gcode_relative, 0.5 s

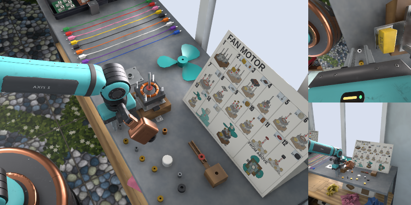R 558 52 23, 0 0 -100, 96 28 0, 26. Camera 542 -517 926, 13 57 -81, 97 -23 0

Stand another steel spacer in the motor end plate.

G91 G1 X-0.1 Y0.3 Z-0.1 A0.0 B0.0 C0.0 S0.3
